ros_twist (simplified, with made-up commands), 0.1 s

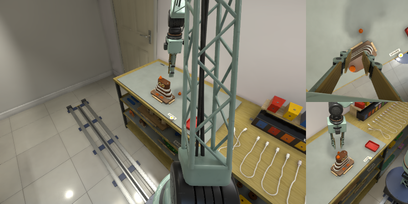R 580 -527 218, 0 -1 -100, -76 64 0, 37. Camera 40 153 727, 53 -50 -68, -68 -73 0

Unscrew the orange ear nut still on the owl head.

twist: {linear: {x: 0.129, y: 0.115, z: 0.001}, angular: {x: 0.02, y: -0.03, z: -1.03}}
gripper: {position: 0.037}
